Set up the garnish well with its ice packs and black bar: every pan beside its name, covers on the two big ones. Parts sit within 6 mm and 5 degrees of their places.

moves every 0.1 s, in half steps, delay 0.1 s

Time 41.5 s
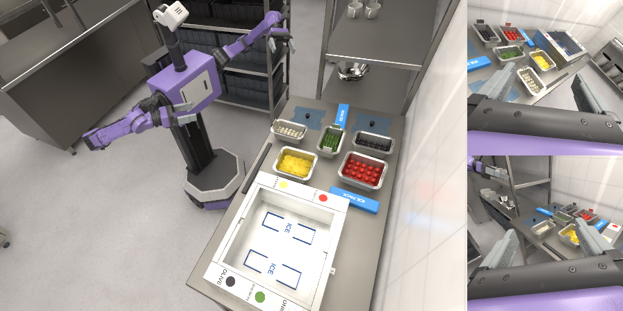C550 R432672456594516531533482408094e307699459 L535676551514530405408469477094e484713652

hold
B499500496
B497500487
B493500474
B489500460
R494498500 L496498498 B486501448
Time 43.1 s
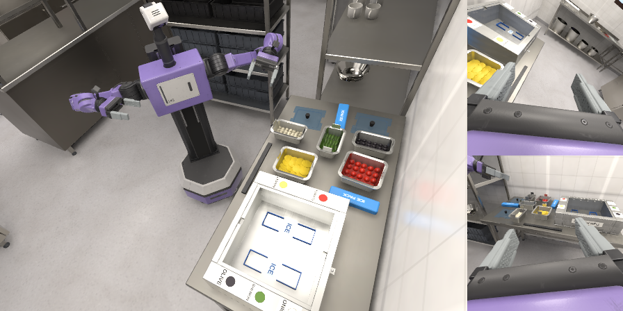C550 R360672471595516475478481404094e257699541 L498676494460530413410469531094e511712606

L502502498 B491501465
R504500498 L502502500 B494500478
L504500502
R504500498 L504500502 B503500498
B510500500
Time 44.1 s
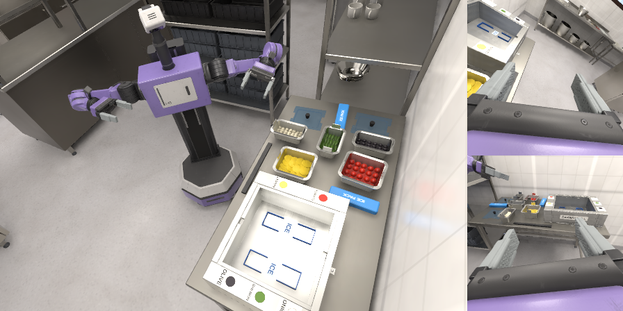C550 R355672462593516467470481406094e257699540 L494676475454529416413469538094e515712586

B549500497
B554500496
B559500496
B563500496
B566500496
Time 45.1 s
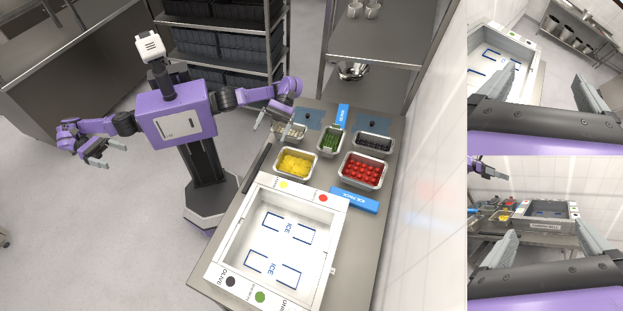C550 R365672396592516465468482407094e269699477 L505676406452530418414469540094e529712516

B574500495
B574499495
R500500500 B572499496
B569500498
B566500499
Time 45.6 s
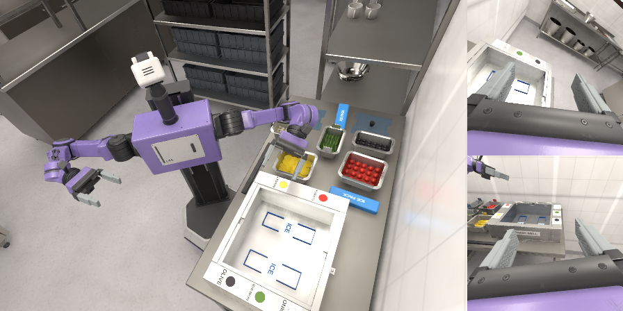C550 R370672359592516464467482407094e275699441 L510676366450530419414469541094e535712476

B562500497
B558500496
B553500497
B548500497
B542500497
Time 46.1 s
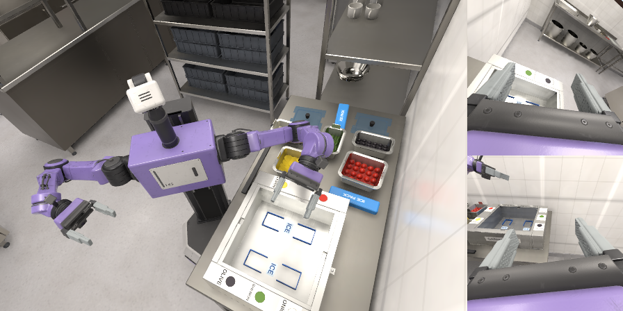C550 R373672332592516463466482408094e279699417 L513676338449530419415469542094e539712451

B536500498
B529500498
B523500499
B516500499
B509500500
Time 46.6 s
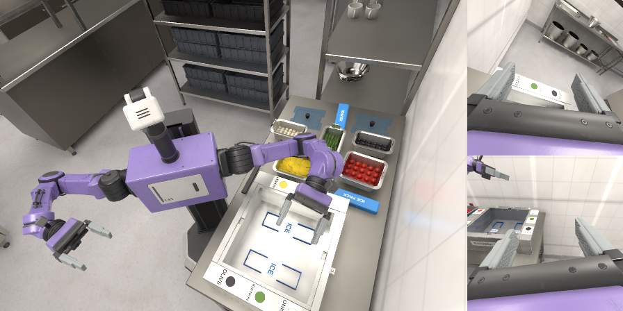C550 R375672315591516462465482408094e282699399 L515676320449530419415469543094e542712430

B503500503
B500500510
B499500522
R502500500 L502500502 B500500535
B500500546
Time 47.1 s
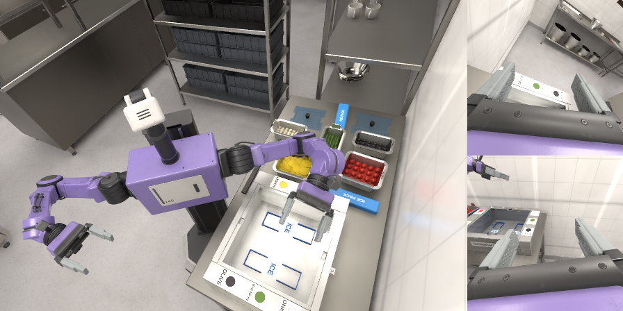C550 R380672313593516467470481406094e283699391 L520676326453530417413469538094e541712436

R504500498 B500500554
L502500502 B500500562
B500500569
B500500575
R502500500 L500500502 B500500578
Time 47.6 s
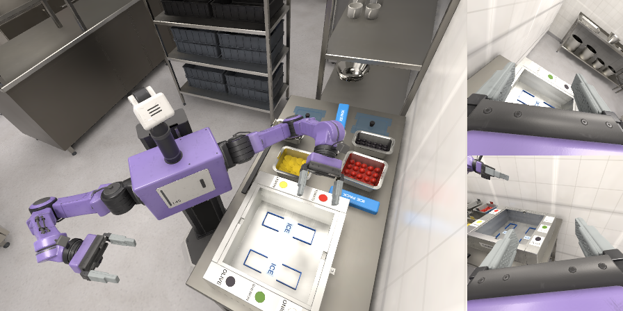C550 R405672308598516490493482402094e292699361 L538676353474530408406469517094e532713466

L500500502 B500500580
B500500580
B500500579
B500500575
B499500569
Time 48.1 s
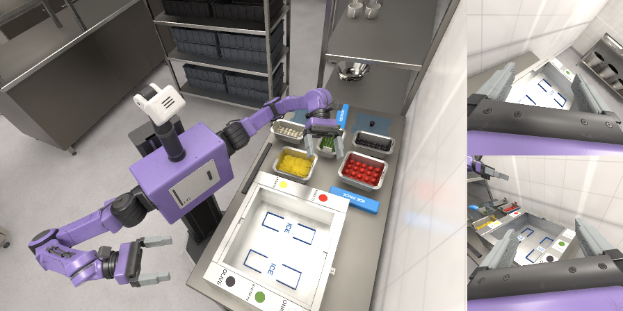C550 R436672311597516519521482404094e312699329 L550676392501530404405469489094e512713498

B499500562
B500500554
B500500545
L502500496 B500500533
R498500498 B500500522
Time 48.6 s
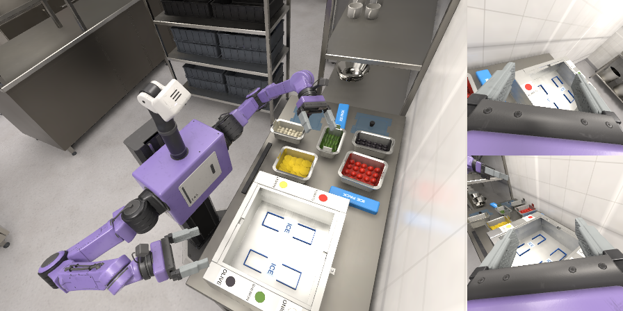C550 R455672317592516536539482410094e329699312 L551676418519530406409469472094e495713516

B500500510
R496500498 L498500496
hold
hold
L500500500
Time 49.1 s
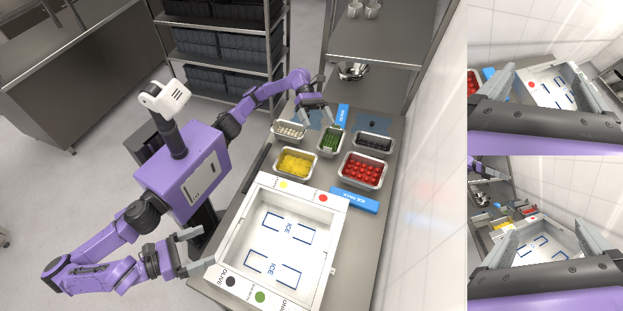C550 R456672318591516538540482410094e331699311 L551676420521530407410469470094e493713517

hold
hold
L510510514502490500484
L522522528504478498500
L535536545508466498500
L543542555510458498500
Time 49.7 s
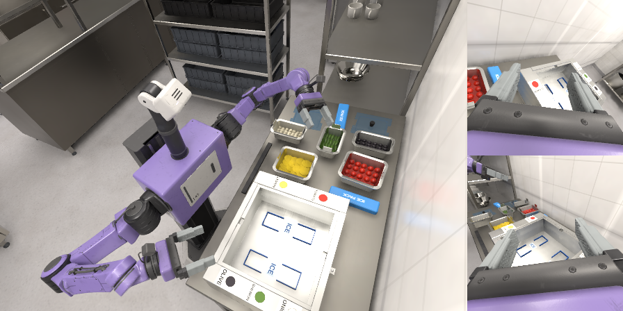C550 R456672318591516538540482410094e331699311 L554679424530531410413471461078e490715518

L547546563512452498500
L549548565512450500500
L549550567512450500500
L549550567512450502500
L549550569512450502500
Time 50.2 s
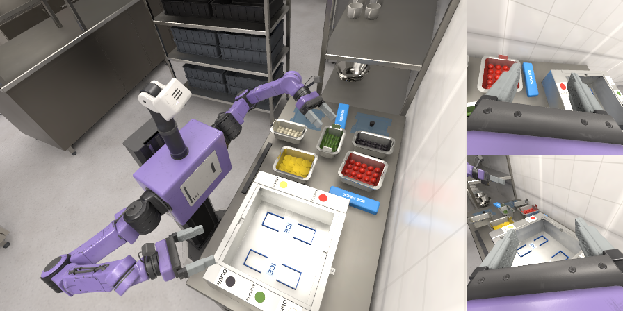C550 R456672318591516538540482410094e331699311 L564689437558538428431475432078e480718520

L549550569512450502500
L547550569512452504500e468488511
L545550571512452504500
L545550571510450506500
L545550571510450506500
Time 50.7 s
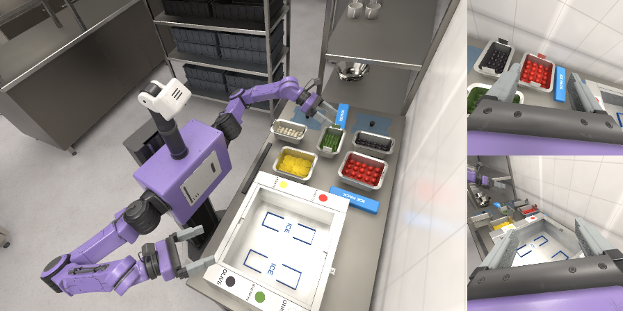C550 R456672318591516538540482410094e331699311 L574699451578544455459480411078e474716522

L543550571510450508500
L543550573510450508500
L541550573508450508500
L541552573508450508500
L539552573508450510500
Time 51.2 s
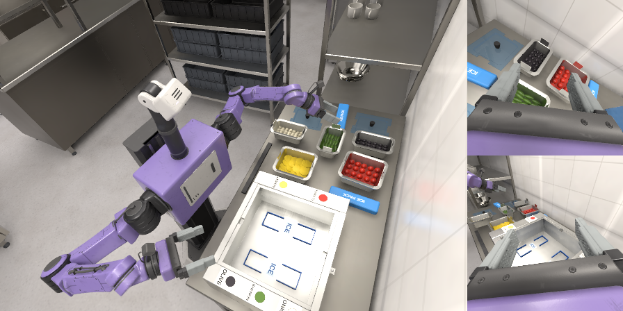C550 R456672318591516538540482410094e331699311 L583710466585551487494485401078e475712523

L539552573506450510500
L539550571506450510500
L539550571504450512500
L537552571504450512500
L535552571504450512500
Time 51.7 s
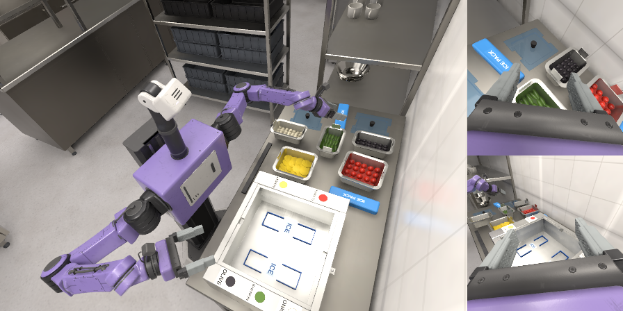C550 R456672318591516538540481410094e331699311 L591720481580557518529489405078e482707522

L535552571502450512500
L535552571502450512500
L533550569500450512500
L533552569500450512500
L533550569498450512500
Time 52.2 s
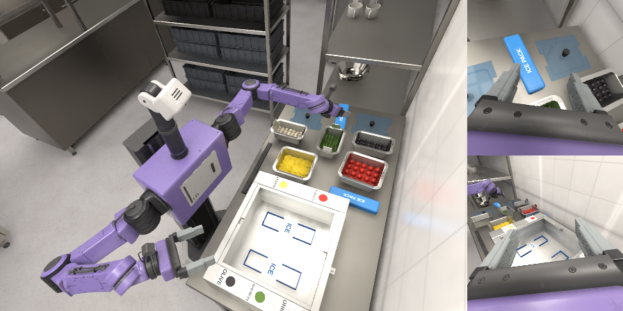C550 R456672318591516538540481410094e331699311 L598731496564563545561494421078e494703518

L531552567498450512500
L531552567496452510500
L529552564496452510500
L529552560496456508500
L525550554496460508500
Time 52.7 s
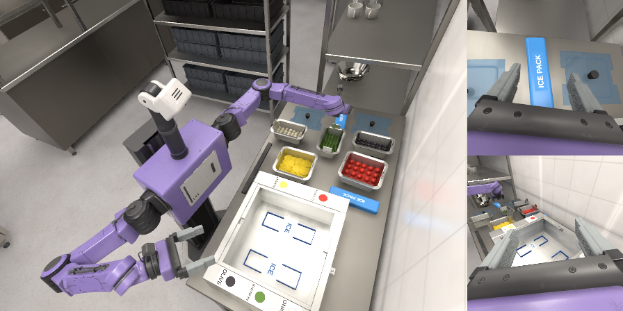C550 R456672318591516538540481410094e331699311 L604742510540568561585498447078e506699511

L521548544496466506500
L517542534496474504500
L510530522496484502500
L504516510498492502500
hold
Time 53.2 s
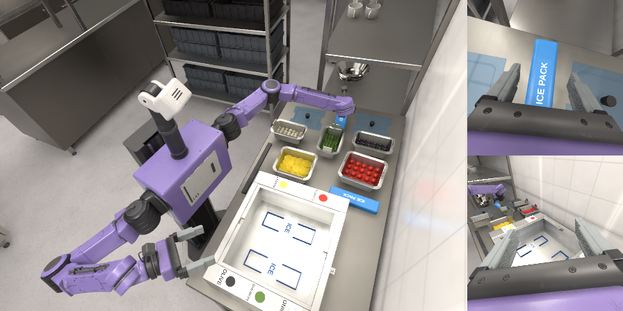C550 R456672318591516538540482410094e331699311 L608750516526571565593500463078e514697505

L500500500
hold
hold
L502514506
L504528510500500498500
L504538512
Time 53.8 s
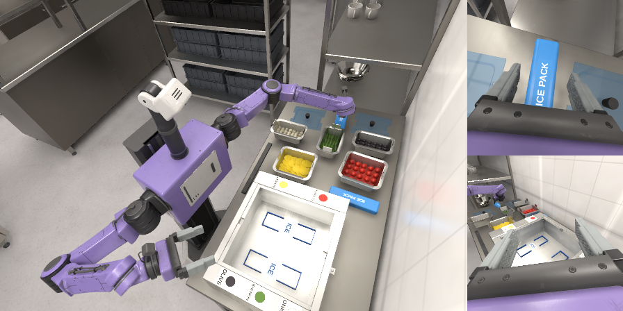C550 R456672318591516538540482410094e331699311 L608751517526571566593500463078e514697504

L502538510
L502536506
L500532502
L500526500
L500522498
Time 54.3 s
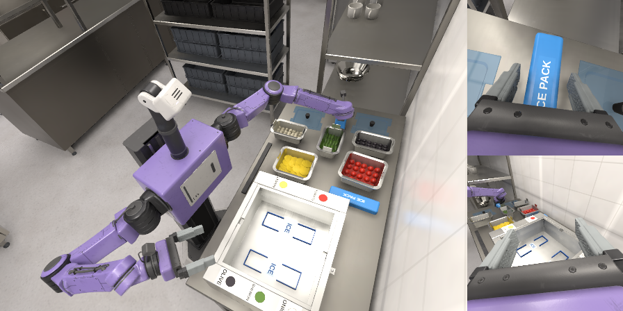C550 R456672318591516538540481410094e331699311 L608759518526571566593500463078e516698503

hold
L500506500
hold
hold
L500500500500500500460
L500500500500500500460
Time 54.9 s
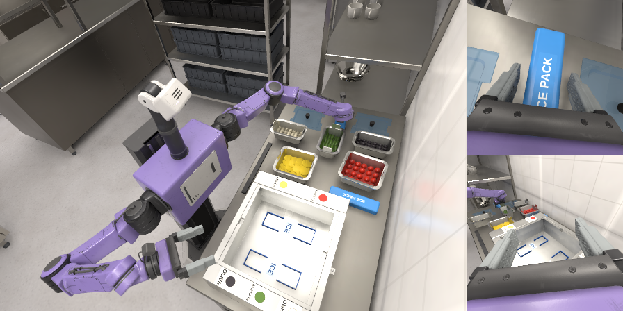C550 R456672318591516538540482410094e331699311 L608760518527571566593500463074e516698503

L500500500500500500460
L500500500500500500490
L500494500500500500490
L500470500500500500490
L500436500
L498400496500502500500
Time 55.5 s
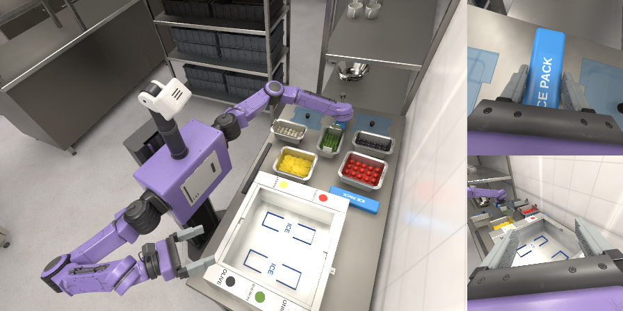C550 R456672318591516538540482410094e331699311 L609759519526571566593500463055e515698504

L492374488
L484368474500506500500
L475372454502510498500
L461400427502518500500
L446428403502524500500
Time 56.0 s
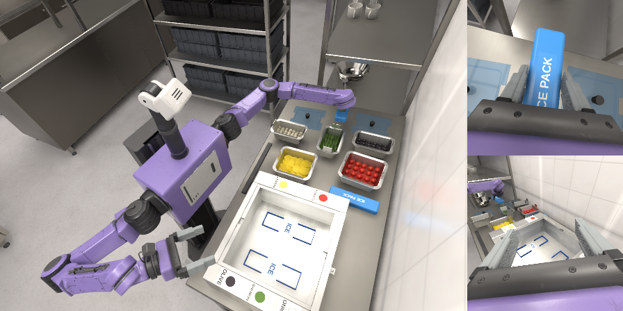C550 R456672318591516538540482410094e331699311 L606735514529571564591500459055e510697508

L436456385500528500500
L432472377500530500500
L430482375500530500500
L430486373500532500500
L430488373500532500500
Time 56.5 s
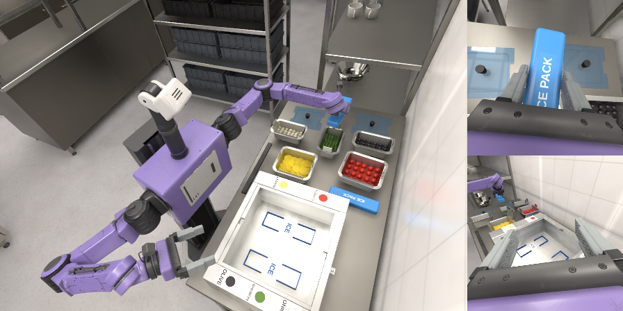C550 R456672318591516538540482410094e331699311 L593727491542570557581500442055e505699512

L430488371500532500500
L428488371500532500500
L428488371500532500500
L428488371500532502500
L428488371500532502500
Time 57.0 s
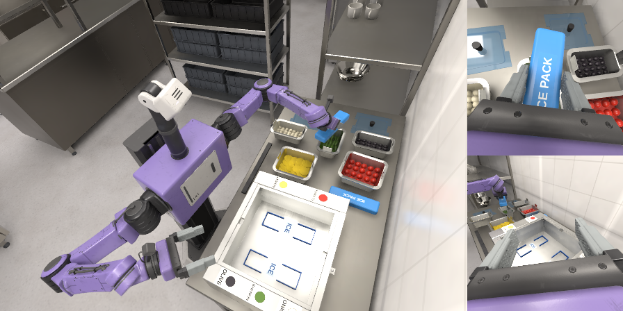C550 R456672318591516538540482410094e331699311 L579725465554570547566499425055e508698510

L428490371500532500500
L428490369500532500500
L426490369500532500500e555474447
L426488369500532500500e559476435
L426490371500532500500e559474425
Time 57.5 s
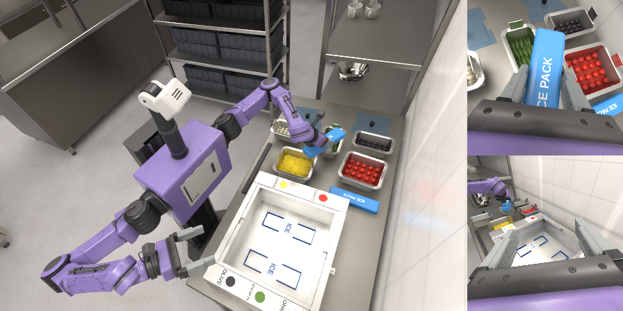C550 R456672318591516538540481410094e331699311 L565722439562570534548500412055e517693501

L426490369500532500500
L426492369500532502500
L426494369500532502500
L424496369500532500500
L424498369500534500500e540466385
